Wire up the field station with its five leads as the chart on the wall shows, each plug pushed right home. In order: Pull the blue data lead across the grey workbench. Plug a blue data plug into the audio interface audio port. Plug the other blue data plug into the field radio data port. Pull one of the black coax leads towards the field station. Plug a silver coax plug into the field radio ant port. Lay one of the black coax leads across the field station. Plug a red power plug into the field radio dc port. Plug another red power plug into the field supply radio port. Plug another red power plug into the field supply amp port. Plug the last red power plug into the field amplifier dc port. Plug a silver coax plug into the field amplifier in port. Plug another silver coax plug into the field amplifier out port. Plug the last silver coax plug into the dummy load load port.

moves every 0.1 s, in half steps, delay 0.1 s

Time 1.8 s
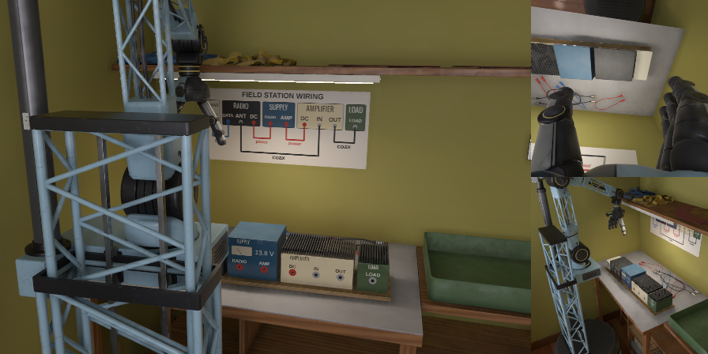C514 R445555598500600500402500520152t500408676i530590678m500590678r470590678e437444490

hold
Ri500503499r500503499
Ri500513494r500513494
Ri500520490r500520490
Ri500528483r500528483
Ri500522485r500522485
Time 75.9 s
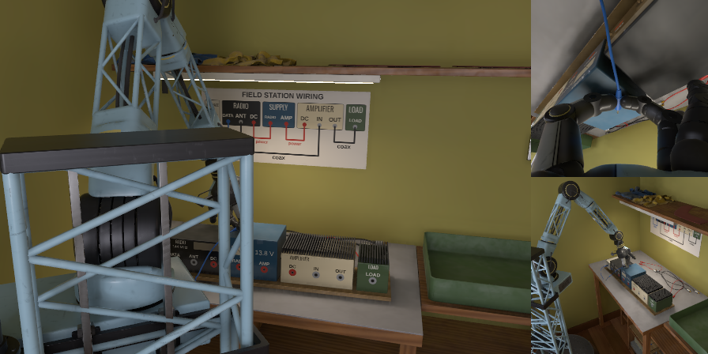C514 R480622589525595519447497585003t500484657i530613666m500511660r470612668e432467509

Ri500492505
Ri500492505r500500499
Ri500492504r500501499
Ri500516489r500509493
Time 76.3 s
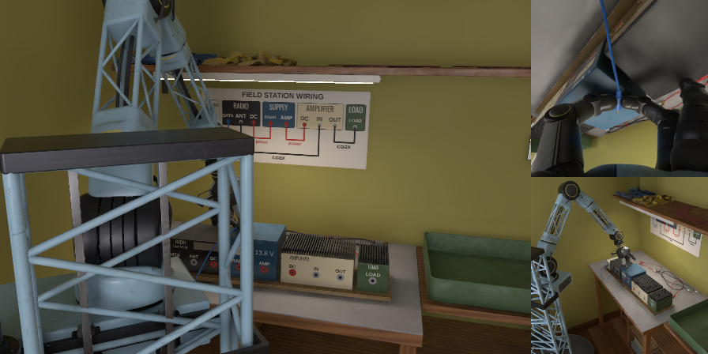C514 R480622589525595519447497585003t500485657i530603672m500511660r470606671e432467509

Ri500518488r500515489
Ri500518488r500515488
Ri500513489r500513490
hold
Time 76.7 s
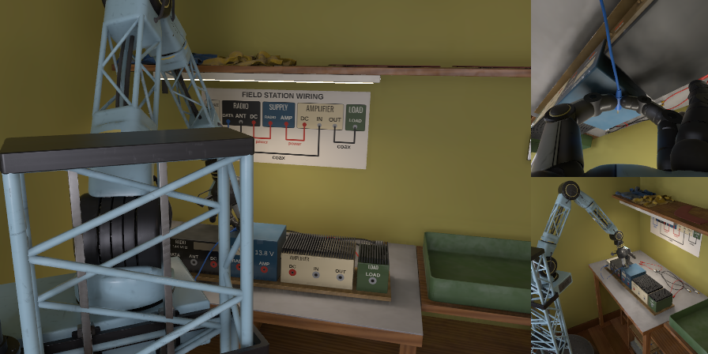C514 R480622589525595519447496585003t500485657i530617663m500511660r470619662e432467509

hold
hold
hold
hold
hold
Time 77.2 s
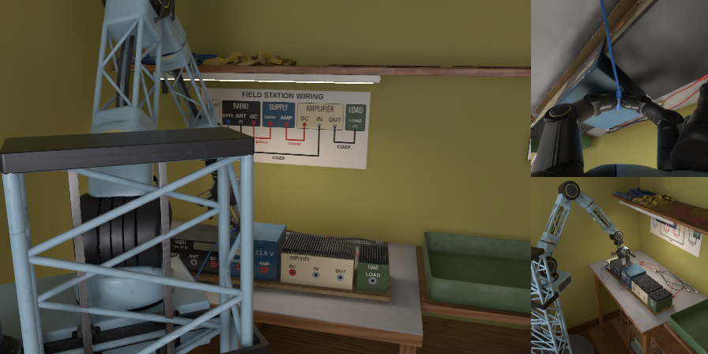C514 R480622589525595519447496585003t500485657i530626655m500511660r470626656e432467509

R500502500504500493500
R500502500508500488500
R496504499510500485500
R498504499510500485500
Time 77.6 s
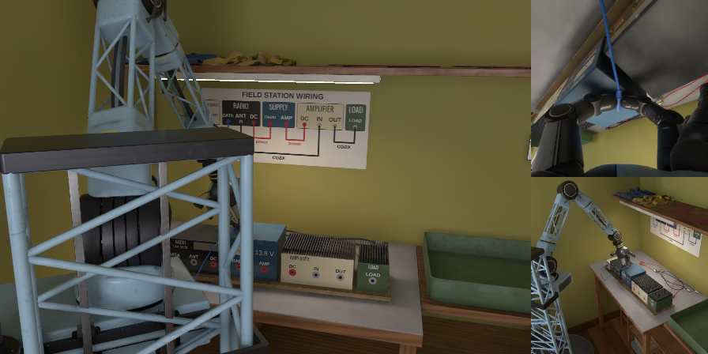C514 R480621589529593523447496585003t500485657i530626655m500511660r470626656e427467509

R500504500508500484500
R500506500507502486500
R499506502507500490500
R500506500503500495500
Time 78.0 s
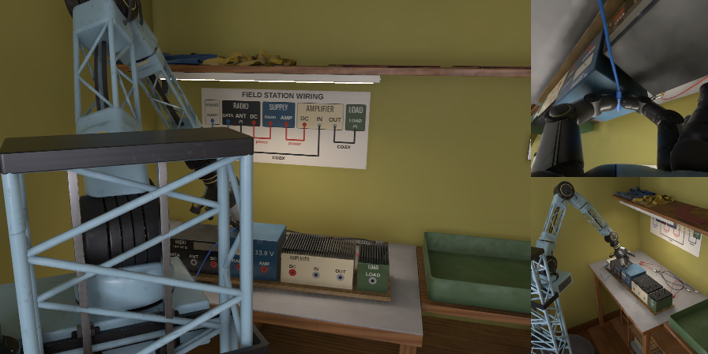C514 R480621589538588528446496584003t500485657i530626655m500511660r470626656e412470510

R502506501
hold
R502504501
R500490500
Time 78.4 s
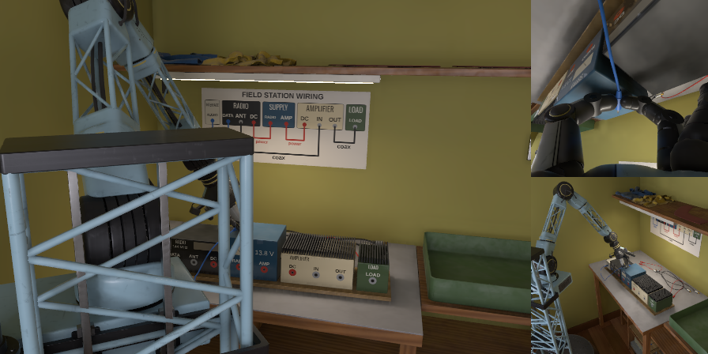C514 R480621589539588529447496585003t500485657i530626655m500511660r470626656e411471510

R496474499500498500500
R478458493503490507500
R460450484506482513500
R460462484505480515500
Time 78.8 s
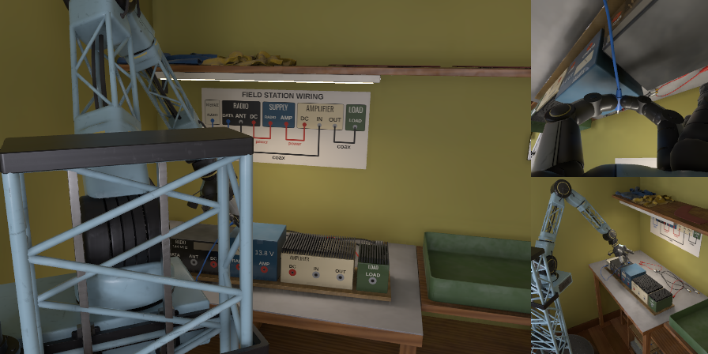C514 R476615588535588532443493582003t500485657i530626655m500511660r470626656e414466504

R465484487503482514500e558468462
R469498492502484511500e550480475
R469500489502486511500e554482476
R470498488504486512500e560484477
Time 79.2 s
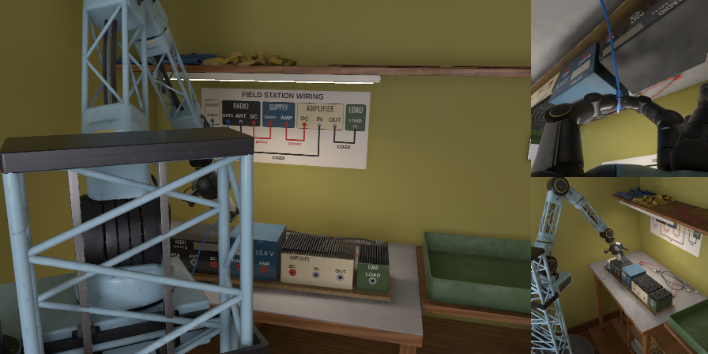C514 R468612586522590537433486573003t500485657i530626655m500511660r470626656e426458494

R471498490501486513500e562484478
R472498491500486512500e560488482
R477498492501488510500
R478500490501488510500
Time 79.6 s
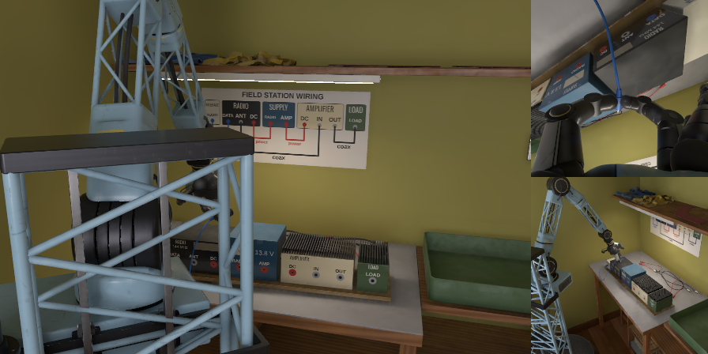C514 R461611583510591540427479565003t500485657i530626655m500511660r470626656e439455489

R477502492501488510500
R478500493501488510500
R477500492501488510500
R477500492501490510500e550500490
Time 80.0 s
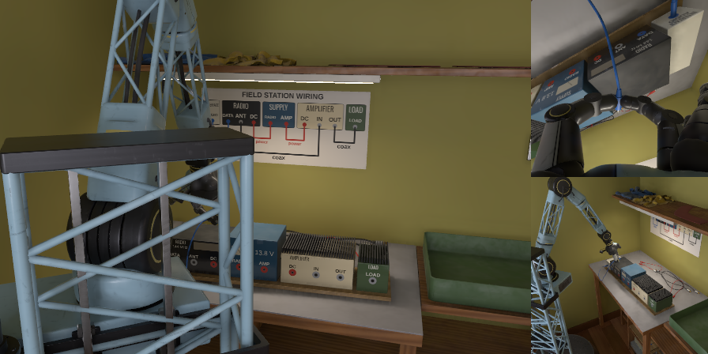C514 R457611582502591541424475559003t500485657i530626655m500511660r470626656e447454487

R477502492501488510500e549502491
R475502491501486510500e553504492
R477502492500486512500e553506492
R475500491500488512500e552506493
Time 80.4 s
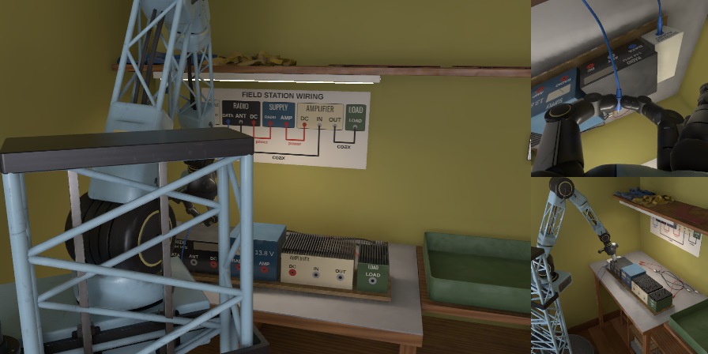C514 R450612580491591541420469551003t500485657i530626655m500511660r470626656e459455484

R474500492501488510500e552508493
R475500491501486510500e551508495
R475502491500486512500
R466504490498482513500
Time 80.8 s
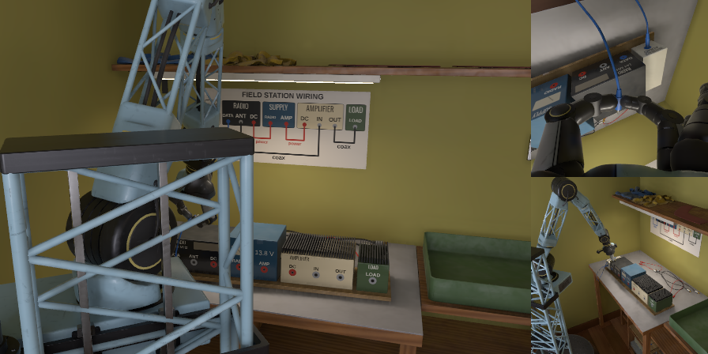C514 R445612578482590540418464544003t500485657i530626655m500511660r470626656e466455483

R459506485497478515500
R457506486498476518500
R457512486498476518500
R461532486500478519500
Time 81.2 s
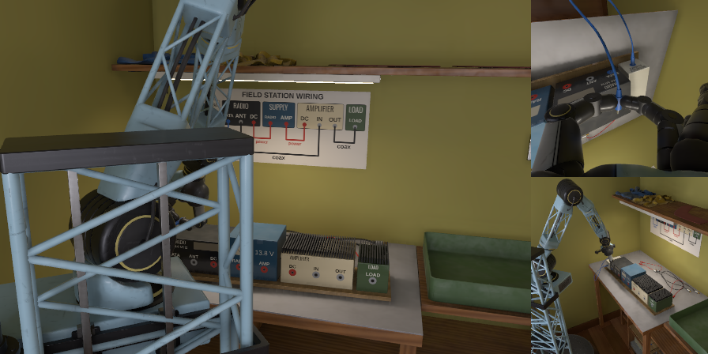C514 R436613575467588535416456531003t500485657i530626655m500511660r470626656e479460484

R463550488501482517500
R469558489501484517500
R479566491503490514500
R493572496505498510500
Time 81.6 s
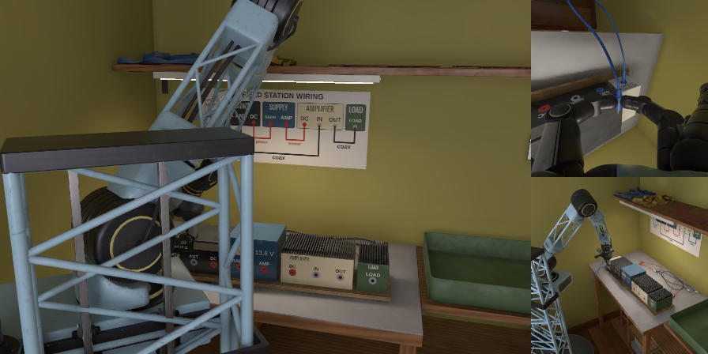C514 R428626572452582530419445520003t500485657i530626655m500511660r470626656e503478494

R498574499507502507500
R500576500506504506500
R500574500506504506500
R501556498505502503500
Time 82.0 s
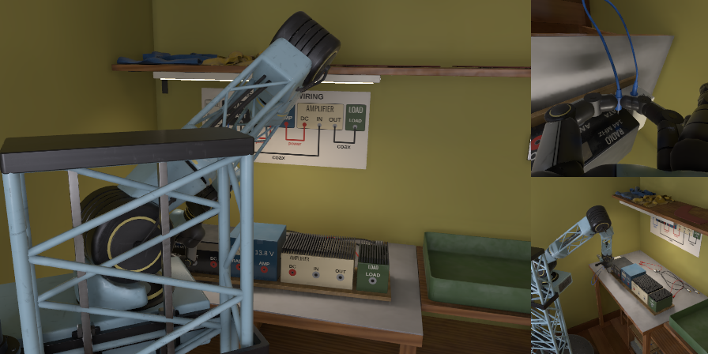C514 R427640572448579534422440519003t500485657i530626655m500511660r470626656e517494500

R501534498503502502500
R498516499
hold
hold
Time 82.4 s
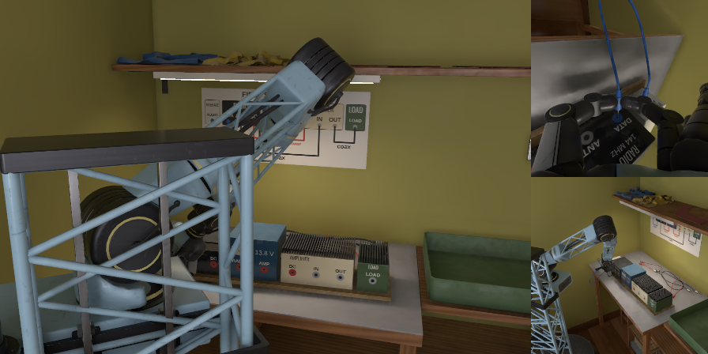C514 R427647572447577536423439518003t500485657i530626655m500511660r470626656e525506503

hold
hold
hold
hold
R502500504497498501500
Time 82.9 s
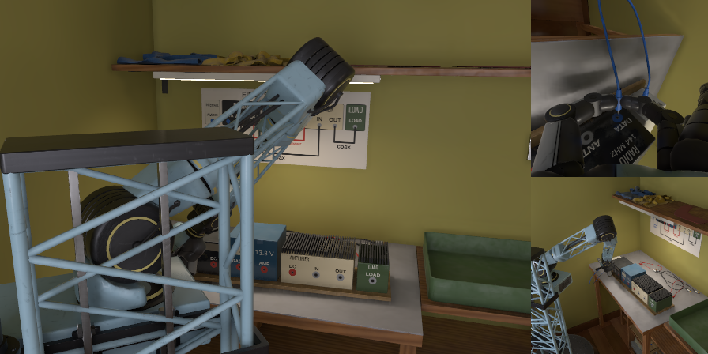C514 R427647572447577536423439518003t500485657i530626655m500511660r470626656e525506503

R503498509494494501500
R504498512492494502500
R505498510492494502500
R505496510493494503500
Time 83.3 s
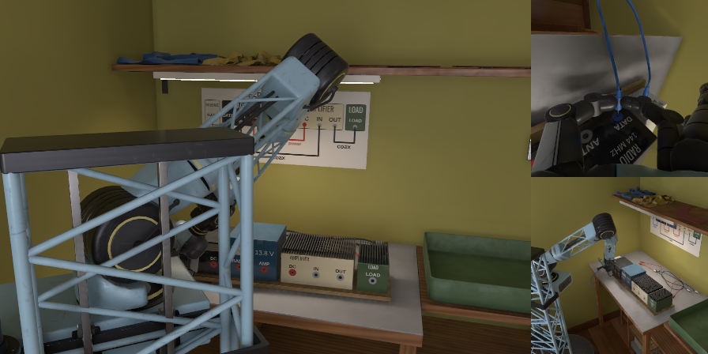C514 R428647574445578531423439518003t500485657i530626655m500511660r470626656e522504504

R502498508
R500502507498500499500
R499504504
R498502506
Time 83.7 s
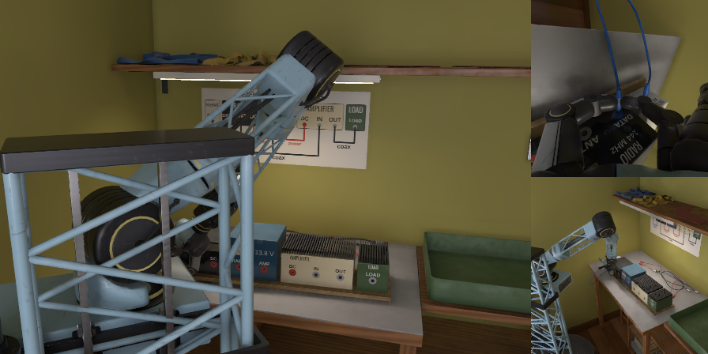C514 R428647576444578528423439518003t500485657i530626655m500511660r470626656e520502506

R498502506
R498502506
R499502504
R499500504
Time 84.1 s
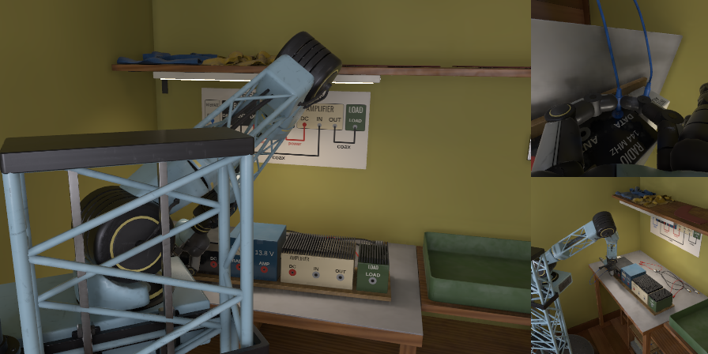C514 R428647577444578528423439518003t500485657i530626655m500511660r470626656e519503507

R498500506
R500500500
hold
hold
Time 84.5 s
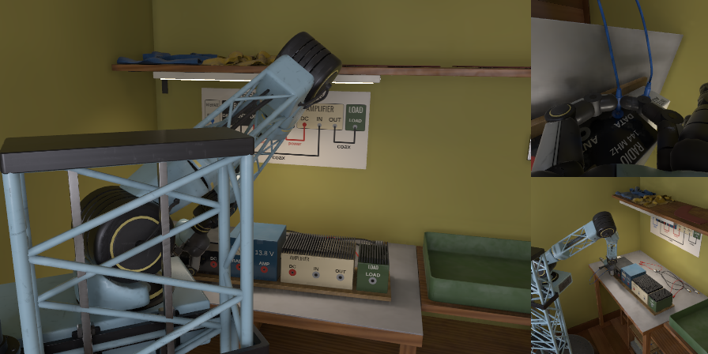C514 R428647577444578528423439518002t500485657i530626655m500511660r470626656e519503507

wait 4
R501498506
R505496510
R507494514500502500500
R506494516
